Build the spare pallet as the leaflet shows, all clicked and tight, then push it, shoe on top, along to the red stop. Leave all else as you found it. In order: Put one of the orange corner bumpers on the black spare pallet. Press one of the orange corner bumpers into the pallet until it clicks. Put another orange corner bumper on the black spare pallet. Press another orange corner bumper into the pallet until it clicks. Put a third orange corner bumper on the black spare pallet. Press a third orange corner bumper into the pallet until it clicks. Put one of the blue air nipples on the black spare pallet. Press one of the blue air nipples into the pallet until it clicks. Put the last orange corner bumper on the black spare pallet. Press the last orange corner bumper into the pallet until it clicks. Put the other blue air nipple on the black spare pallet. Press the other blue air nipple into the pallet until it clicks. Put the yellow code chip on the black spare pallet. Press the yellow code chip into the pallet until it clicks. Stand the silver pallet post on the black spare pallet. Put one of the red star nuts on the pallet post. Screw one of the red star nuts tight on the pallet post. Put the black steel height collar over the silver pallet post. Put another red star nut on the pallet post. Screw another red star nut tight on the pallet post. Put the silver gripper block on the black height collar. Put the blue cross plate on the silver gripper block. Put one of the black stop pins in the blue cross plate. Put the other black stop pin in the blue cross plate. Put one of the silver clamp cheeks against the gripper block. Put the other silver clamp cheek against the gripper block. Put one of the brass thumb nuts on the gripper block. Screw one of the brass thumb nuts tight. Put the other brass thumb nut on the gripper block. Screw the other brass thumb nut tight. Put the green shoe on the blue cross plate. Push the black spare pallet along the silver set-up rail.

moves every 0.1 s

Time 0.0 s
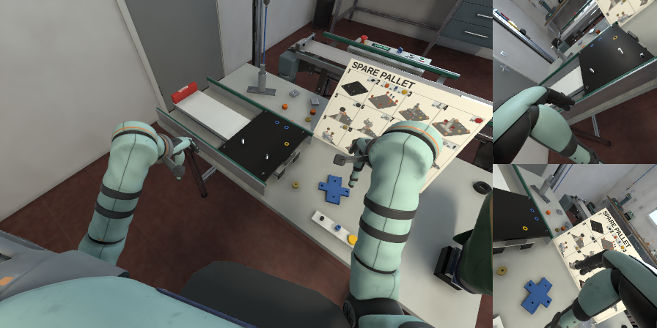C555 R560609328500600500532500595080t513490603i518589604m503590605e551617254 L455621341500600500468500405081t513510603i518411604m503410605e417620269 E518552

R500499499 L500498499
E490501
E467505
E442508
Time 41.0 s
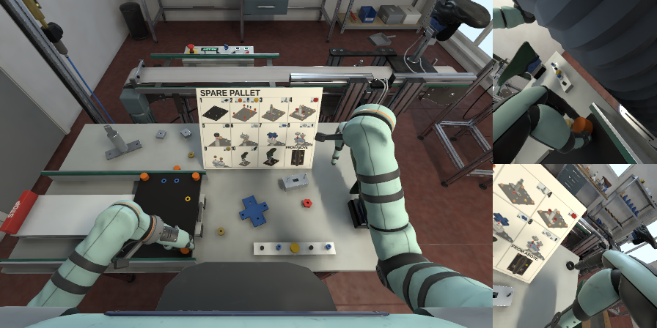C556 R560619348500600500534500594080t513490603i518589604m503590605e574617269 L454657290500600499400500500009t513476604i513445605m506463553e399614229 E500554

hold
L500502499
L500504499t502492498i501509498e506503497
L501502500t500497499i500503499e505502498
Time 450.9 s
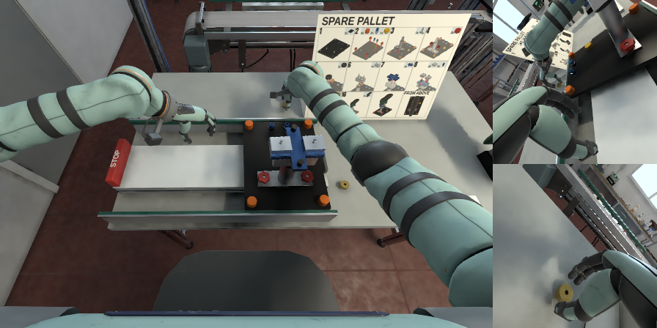C561 R532642393500600500500500600037t513515605i520564605m506564605e558588300 L467614337500600499413500450046t513490605i520432606m505431605e385566288 E500554

hold
hold
R500498498t500504500i500497500m500498500
Rt500506500i500495500m500495500
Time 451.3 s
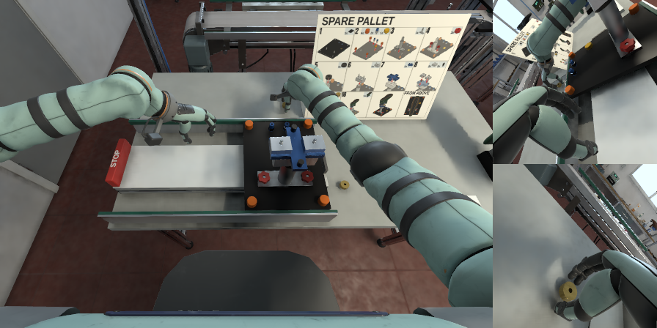C561 R533643393500600500500500600034t513516605i520563605m506563605e558588300 L467614337500600499413500450046t513490605i520432606m505431605e385566288 E500554

hold
Rt500505500i500495500m500495500
Rt500504500i500495500m500495500
Rt500504500i500495500m500495500
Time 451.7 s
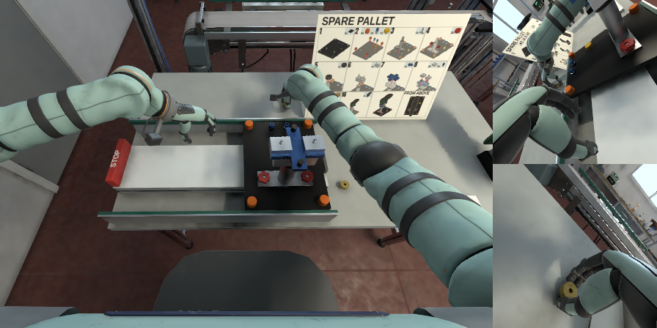C561 R533643393500600500500500600023t513521605i520557605m506558605e558588300 L467614337500600499413500450046t513490605i520432606m505431605e385566288 E500554

Rt500504500i500495500m500495500
Rt500502500i500495500m499500500
Rt500501500i500499500m500499500
Rt500506498i500498499m500497499
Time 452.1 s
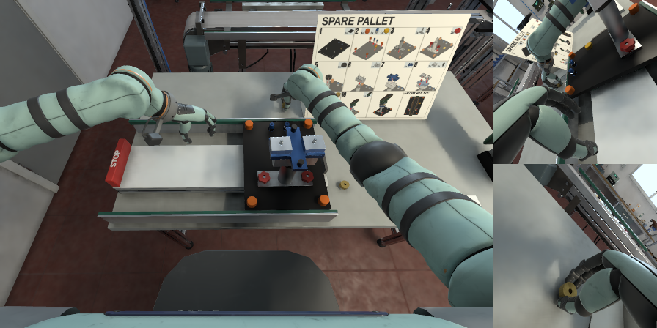C561 R532643393500600500500500600020t513522605i520554606m505556605e558588300 L467614337500600499413500450046t513490605i520432606m505431605e385566288 E500554

Rt501512497i499496498m500495498
Rt501510497
Rt501510497i499495498m500495498
hold
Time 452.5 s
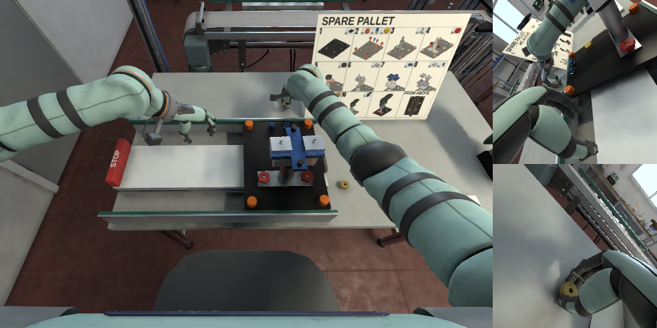C561 R533643393500600500500500600017t513524604i520554605m505555605e558588300 L467614337500600499413500450046t513490605i520432606m505431605e385566288 E500554

hold
Rt501510497
Rt501511497i499495499m500495498
R501497498
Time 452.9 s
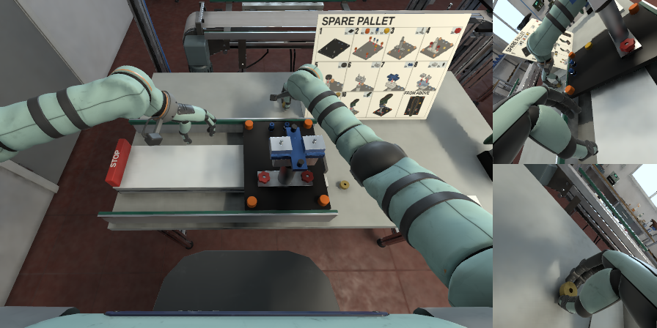C561 R532643393500600500500500600017t513524604i520554605m506555605e558588300 L467614337500600499413500450046t513490605i520432606m505431605e385566288 E500554

Ri499494499m499494498
hold
Rt501512497
Rm500494498
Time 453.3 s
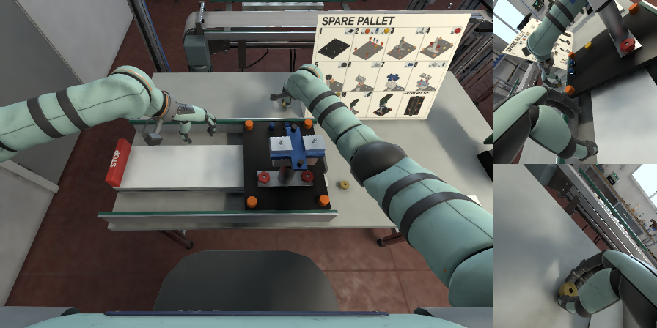C561 R533643393500600500500500600017t513524604i520554605m505555605e558589300 L467614337500600499413500450046t513490605i520432606m505431605e385566288 E500554

R500496498
R500486497500499500500i499493498
R501473496500497500500t501513497
R501462490500492500500t501513496
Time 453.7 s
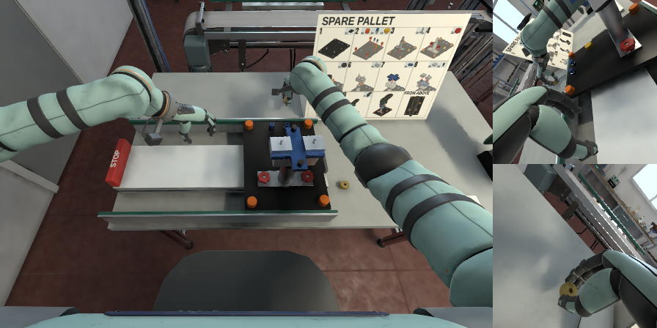C561 R533635391500600500497500600017t513524604i520554605m505555605e561589299 L467614337500600499413500451046t513490605i520432606m505431605e385566288 E500554

R500455483500487500500
R499454475500483500500
R498456469499479500500
R498460465499477500500
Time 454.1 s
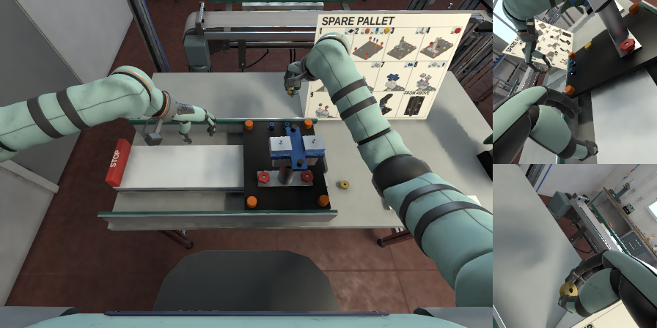C561 R532616380500600501469499595017t513524604i520554605m505555605e570593295 L467614337500600499413500450046t513490605i520432606m505431605e385566288 E500554

R497463461499476500500
R497466459499475500500
R497468457499475500500
R497471455498475500500
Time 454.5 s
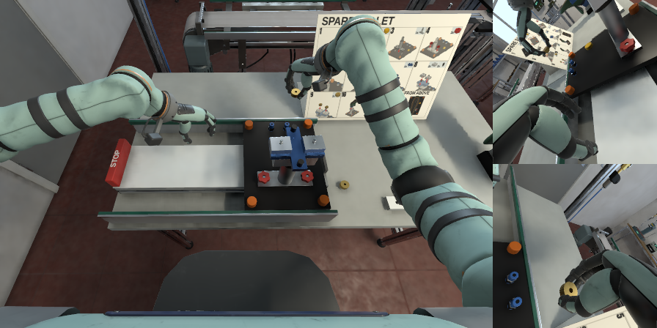C561 R530603364500600502440499580017t513524604i520554605m505555605e579594291 L467614337500600499413500451046t513490605i520432606m505431605e385566288 E500554

R496473454498476500500
R496476452498479500500
R496480452498482500500
R497488460499487500500
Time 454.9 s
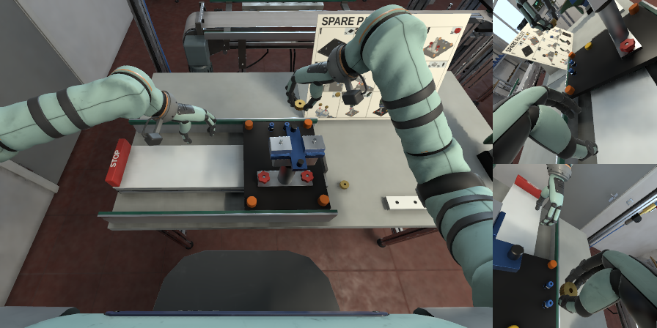C561 R528592342501600501417500555017t513524604i520554605m505555605e588592289 L467614338500600499413500451046t513490605i520432606m505431605e385566288 E500554

R497496470499491500500
R498500483
hold
R500499498
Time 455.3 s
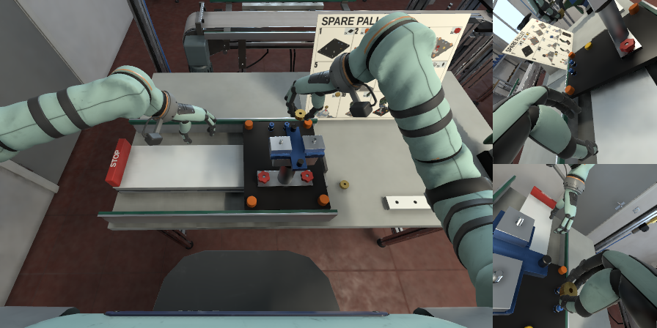C561 R528593336501600501414500551017t513524604i520554605m505555605e592592287 L467614338500600499413500450046t513490605i520432606m505431605e385566288 E500554

hold
R500498499 L500497499
R500493499e508485501 L500493498e501495500
R500486499e519466500 L500487498501500500500e502487499
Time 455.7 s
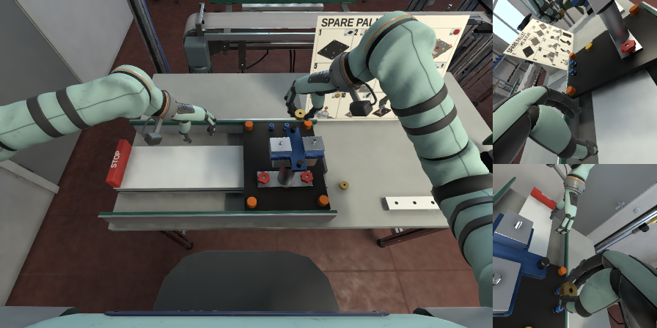C561 R527592336501600500414500551017t513524604i520554605m505555605e594590287 L467614338500600500413500451046t513490605i520432606m505431605e385567288 E500554

R501479498e521454498 L501480498e503479498
R501475497e519450498 L501475498e503476498
R500473498e515451499 L500472499e503475498
R500475500e509459498 L500475499e503477498
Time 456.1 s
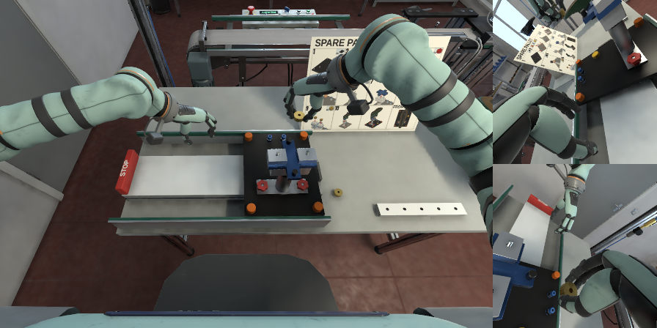C559 R527591340501600501414500551017t513524604i520554605m505555605e602578292 L467613343500600500413500450046t513490605i520432606m505431605e385566292 E500554

R500478501e505466497 L500479500e503479498
R500479500e505467497 L500479499e503479498
R500479499e504469497 L500480499e503480498
R500480498e503470497 L500480499e503480498
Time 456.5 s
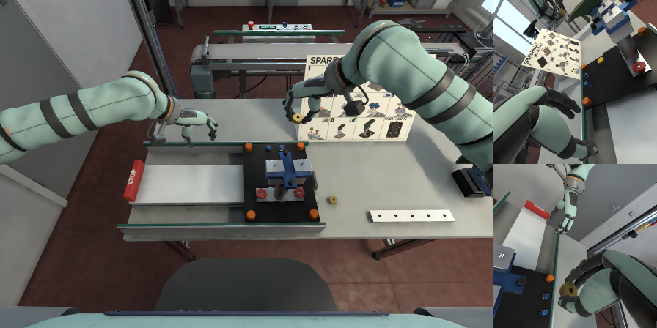C558 R527592344500600500414500551017t513524604i520554605m505555605e604573294 L467614346500600500413500450046t513490605i520432606m505431605e386566294 E500554

R500479499e503469497 L500480498e503480498
R500479499e503467498 L500479499e503479499
R500482499e503469498 L500482499e503481499
R500488499e502474497 L500488499e504486499
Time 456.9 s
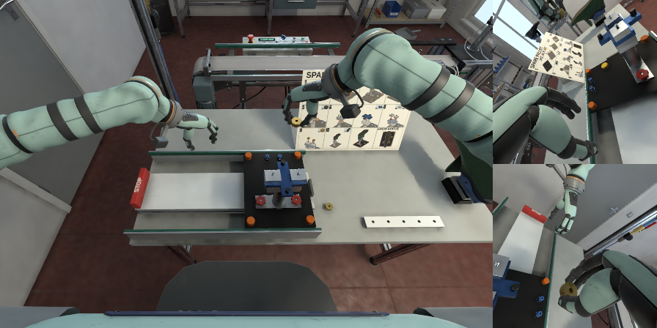C556 R527594347501600500414500551017t513524604i520554605m505555605e606568295 L467616349500600500413500451046t513490605i520432606m505431605e387566296 E500554

Re501484499
L500499499500500500500
hold
R500497500
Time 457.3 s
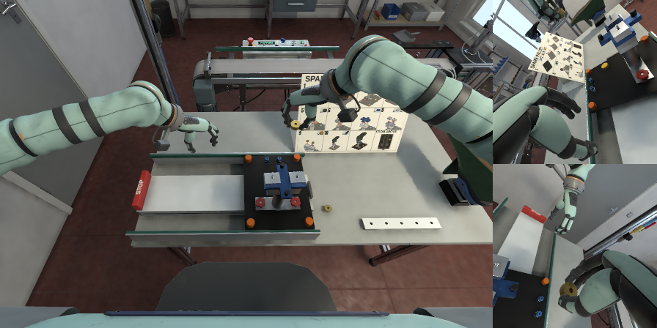C556 R527596347500600500414500551017t513524604i520554605m505555605e606566295 L467618349500600500413500451046t513490605i520432606m505431605e388567296 E500554

hold
R500498496500499500500
R502501486500495500500
R503505476500490501500
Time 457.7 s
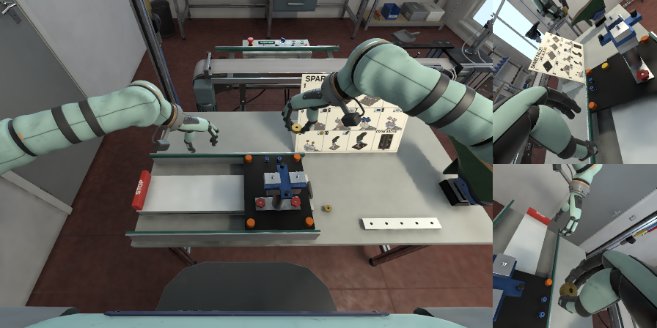C556 R528597343500600500411500546017t513524604i520554605m505555605e608566294 L467617349500600500413500451046t513490605i520432606m505431605e388567296 E500554

R504509470500484501500t500512497
R505513466500478500500
R505516466499476500500
R504519470499477500500
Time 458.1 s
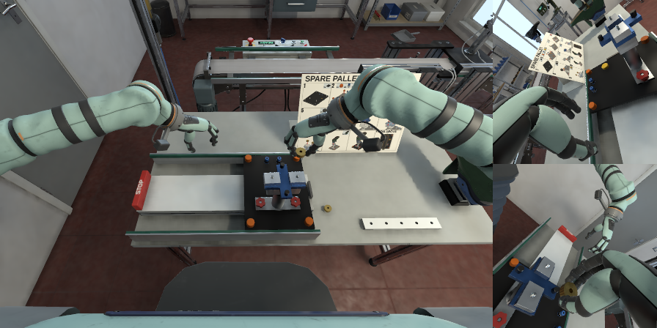C556 R530602331500600500402500520017t512524604i520553605m505555605e612570288 L467617349500600500413500451046t513490605i520432606m505431605e388567296 E500554

R503521477500482500500
R502520485500488500500
R500511492499494500500
R500502497
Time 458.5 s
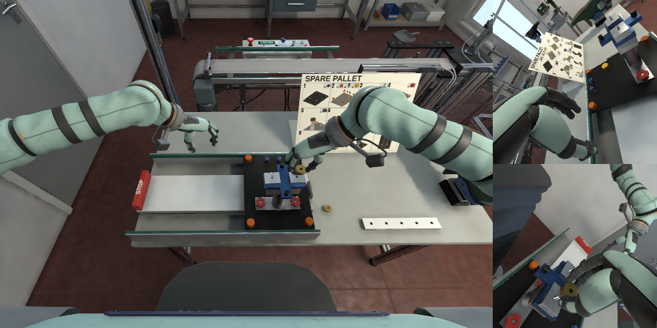C556 R530611324499600500400499500017t512524604i520553605m505555605e612575284 L467617349500600500413500451046t513490605i520432606m505431605e388567296 E500554

R500499499
hold
L500498499
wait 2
R500499500
hold
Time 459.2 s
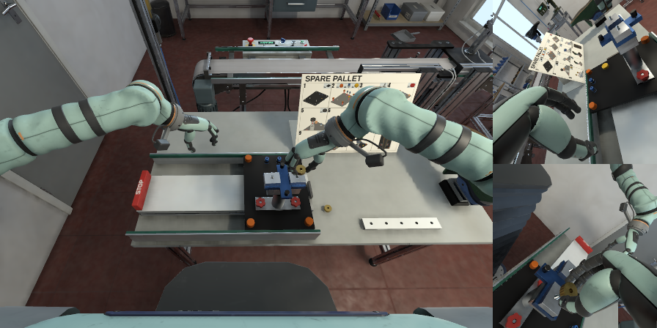C556 R531611324499600499400499500017t512524604i520553605m505555605e612575285 L467617349500600500413500451046t513490605i520432606m505431605e388566296 E500554

R499498499
hold
Rt502513497i499493498
R500501499
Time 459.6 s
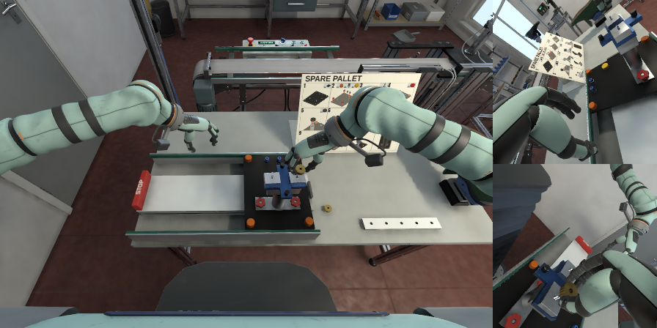C556 R530611324499600499400499500017t512524604i520553605m505555605e612575285 L467617349500600500413500451046t513490605i520432606m505431605e388566296 E500554

R499507499
R499509498
R500508499
R500506499
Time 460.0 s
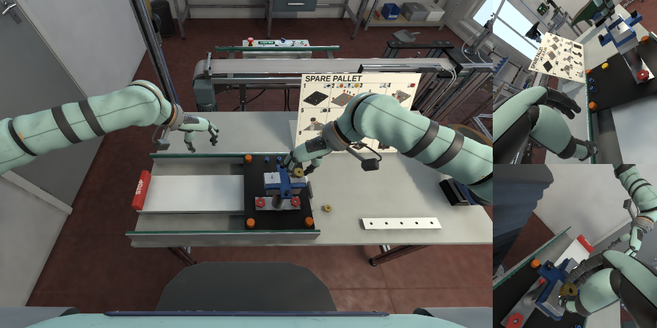C556 R530615325499600499400499500017t513524605i520553605m505555605e612577284 L467617349500600500413500451046t513490605i520432606m505431605e388566296 E500554

hold
hold
hold
Re496509499
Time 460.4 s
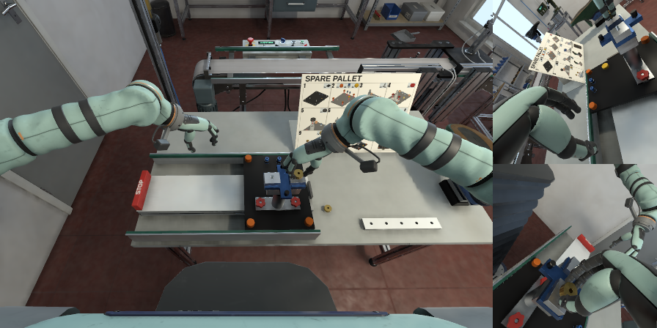C556 R530616324499600499400499500017t513524605i520553605m505555605e611578284 L467617349500600500413500451046t513490605i520432606m505431605e388566296 E500554

Re490524495
Re484533492
Re480534492
Re478533492
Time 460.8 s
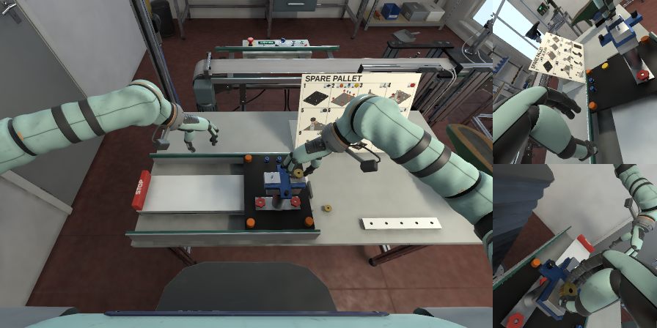C556 R530616324499600499400499500017t513524605i520553605m505555605e606590280 L467617349500600500413500451046t513490605i520432606m505431605e388566296 E500554

Re482524495
hold
hold
hold
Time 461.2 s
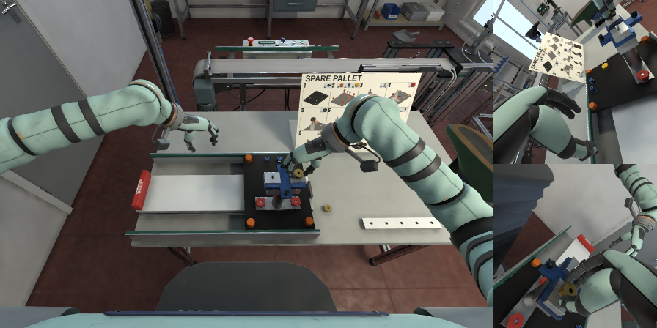C556 R530615324499600499400499500017t513524605i520553605m505555605e601596279 L467617349500600500413500451046t513490605i520432606m505431605e388566296 E500554

R500500499
R500501499t502516495i499491497m500493498
R500501499m500492497
R500499498500503499500
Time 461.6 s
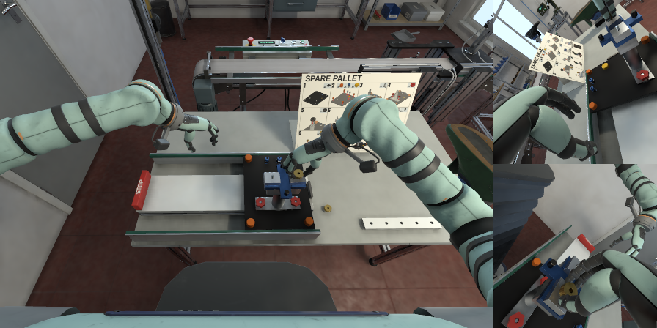C556 R530616325499600500400499500016t513524605i520553605m505554605e601597279 L467617349500600500413500451046t513490605i520432606m505431605e388566296 E500554

R500499498500518499500e501507489
R500499498501535500500
R500499498501542500500e501513479
R500499498501543501500
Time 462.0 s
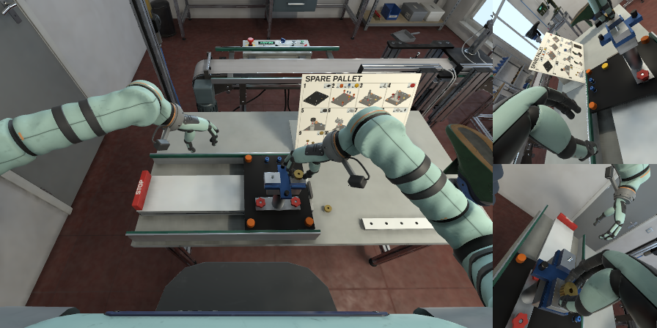C556 R530616324500600500410500543016t512524605i520553605m505554605e602601272 L467617349500600500413500451046t513490605i520432606m505431605e388566296 E500554

R499499499501543501500e492514488
R499499499500544500500
R499499499500544500500e479517499
R499499499501543500500
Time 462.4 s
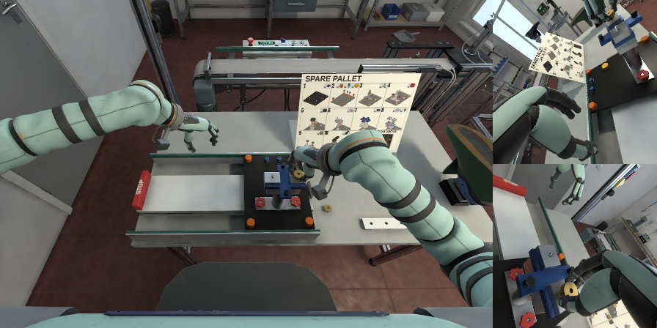C556 R530617325500600500456500590016t512524605i520553605m505555605e596607269 L467617349500600500413500451046t513490605i520432606m505431605e388567296 E500554

R499499499501544500500t504516494e458524500
R499499499501541500500
R499499499501525500500
R499499498500508499500
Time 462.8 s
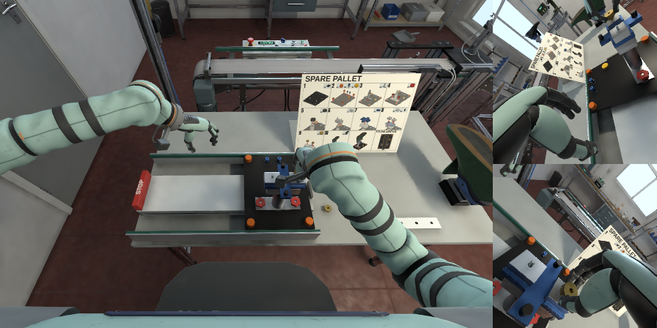C556 R530617325499600501509499600016t513524604i520553605m505555605e579616268 L467617349500600500413500451046t513490605i520432606m505431605e388567296 E500554

hold
hold
R500499499t503512497i499493498m500494498
R501498500499495500500t501504499i500498499m500498499
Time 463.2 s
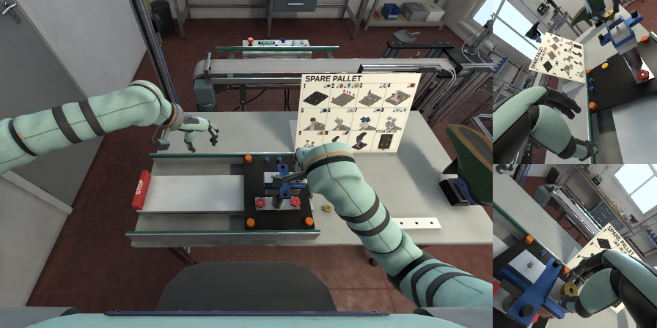C556 R530617325500600501510499599016t513525604i520553605m505555605e578616268 L467617349500600500413500451046t513490605i520432606m505431605e388567296 E500554

R501499500499476499500t500499500i500501500m500501500
R500499499500456499500i500501500m500502500
R501499499499447500500t500499500i500502500m500502500e551470502
R502498500499446501500t499498500i500503500m500502500
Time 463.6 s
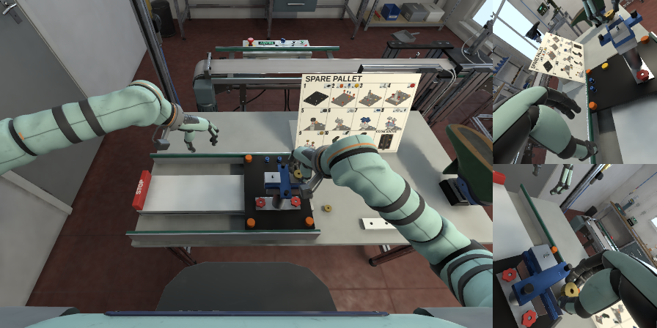C556 R530617325502600500455501589020t514522604i520554605m505557605e597606271 L467617349500600500413500451046t513490605i520432606m505431605e388567296 E500554

R501498499500446501500t499495500i500507500m500505500e524480504
R500498499500446501500t499495500e512483510
R500498500499446501500
R500498500499446501500t500498500e496484526
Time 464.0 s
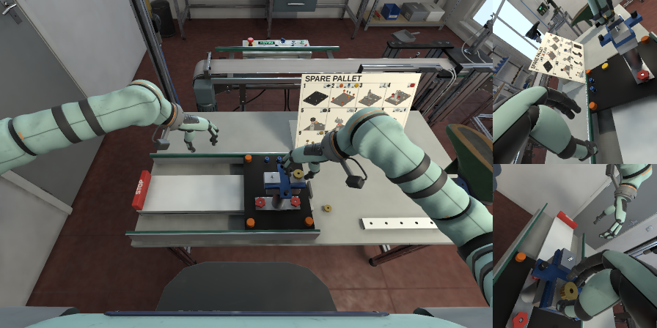C556 R530617325501600500404501527030t512518604i520561605m505561605e603597276 L467617349500600500413500451046t513490605i520432606m505431605e388566296 E500554

R500499500499445501500
R499498499499445500500e484482535
R499497499500446500500
R499498499500446500500t500503500i500498500m500497500
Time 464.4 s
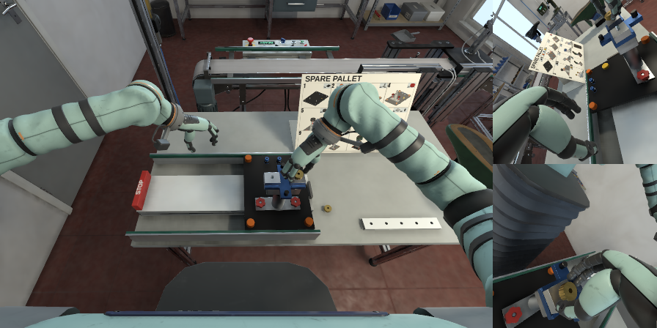C556 R530617325500600501415501447031t512517604i520561605m505562605e597589289 L467617349500600500413500451046t513490605i520432606m505431605e388566296 E500554

R499499498499446499500t500505500i500495500m500495500e475476535
R500498499499450499500m500495500
R500498500500470500500t500504500i499495500m500495500e487480520
R500498499500495500500t500499500i499495500m500495500
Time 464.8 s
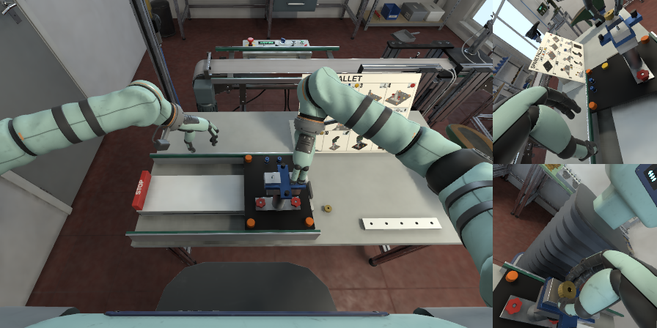C556 R530617325500600500467500406022t513521604i520556605m505556605e590579301 L468617349500600500413500451046t513490605i520432606m505431605e388566296 E500554

R501498498500522499500i500495500m500495500
R501499498500544500500i500501500m500495500
R501499498501552501500i500501500m500495500
R501499499501553500500t500502500i500499500m500499500
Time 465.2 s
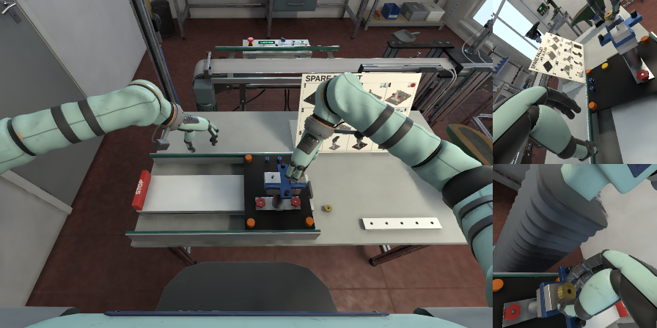C556 R530616324501600500422501437022t512519604i520555605m505552606e598585293 L467617349500600500413500451046t513490605i520432606m505431605e388566296 E500554

R501499500500554500500t501509499i499494499m500497498e522518465
R501499500501554501500t501515497i499491498m500494496
R501499499501554501500t502517495i499491497m499491495e516514468
R501499499501554501500
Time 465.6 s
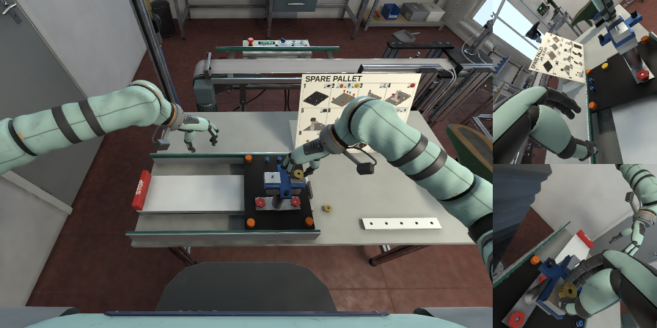C556 R530617325501600500401501515017t512522604i520552605m505553605e606591279 L467617349500600500413500451046t513490605i520432606m505431605e388567296 E500554

R501499499501554501500t502516495i498491497m499489496e503514480
R500498498501554501500
R500498498501554501500e484518496
R500499499501554500500
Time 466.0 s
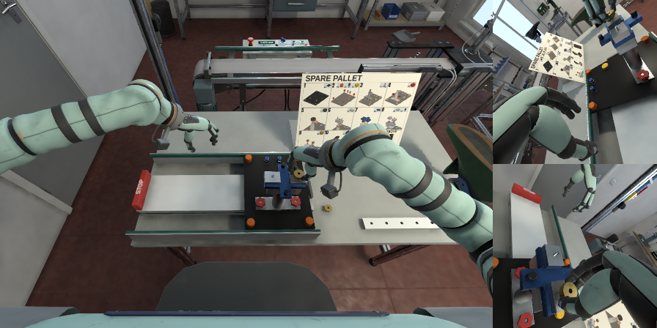C556 R530616325500600500444500583016t512523604i520552605m504552606e605597273 L467617349500600500413500451046t513490605i520432606m505431605e388566296 E500554

R500499499500555500500e461526509
R500498498501551500500
R500498498502531499500
R499498499501510499500
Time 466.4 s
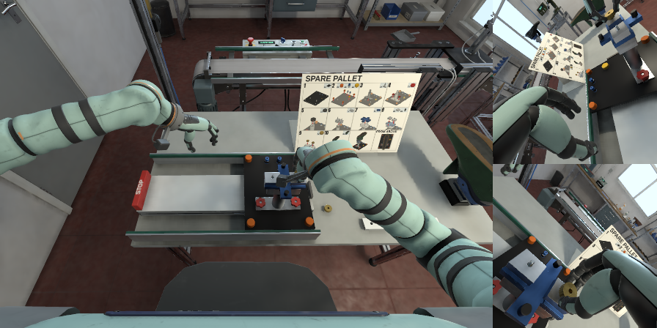C556 R530616325500600501509499600016t512523604i520552605m504552606e589608275 L468617349500600500413500451046t513490605i520432606m505431605e388566296 E500554

R500498498
hold
Rt501512497i499493498m500492497
Rt500504499i500497499m500497499
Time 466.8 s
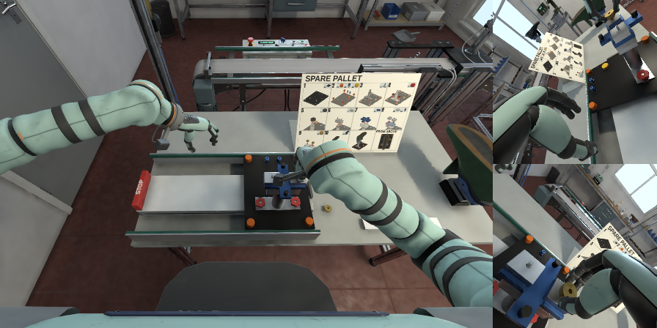C556 R530616325500600501510499600017t512523604i520552605m504552606e588608275 L467617349500600500413500451046t513490605i520432606m505431605e388566296 E500554

R500499498500495500500t500499500i500501500m500501500
R500499498499476500500t500499500i500501500m500501500
R500499498499456499500t500498500i500502500m500502500
R501499499500447500500t500497500i500502500m500502500
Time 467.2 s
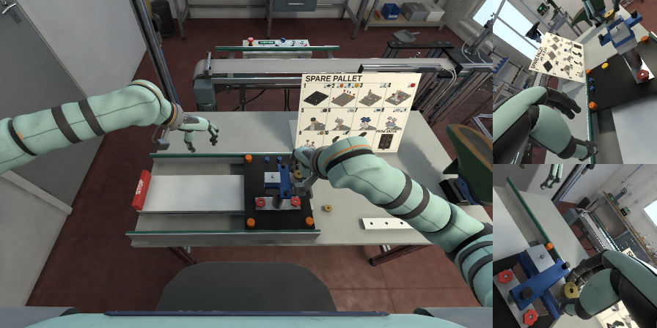C556 R530617325502600499465501594021t512521604i520555606m504555606e599601276 L467617349500600500413500451046t513490605i520432606m505431605e388566296 E500554

R501498499500445501500t500494500i500507500m500506499e531476492
R500497499500446501500t500496501i500508500m501508499
R500498500500446501500t500498500i500506499m501506499
R500499501500446501500i500502500m501502500e500486516
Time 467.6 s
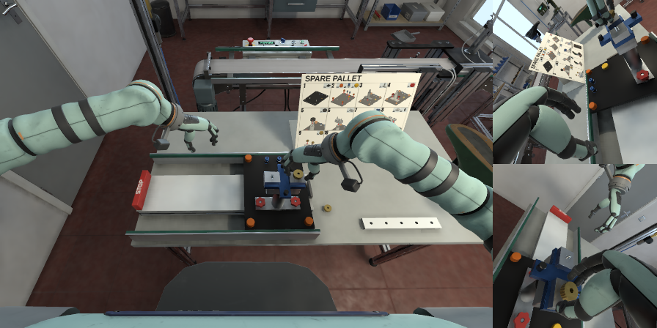C556 R530617325502600501407501537033t512517604i520562605m505562605e609590276 L467617349500600500413500451046t513490605i520432606m505431605e388566296 E500554

R500498500499446501500
R500498500499446500500e484489529
R499498500499446500500
R499498498499445500500
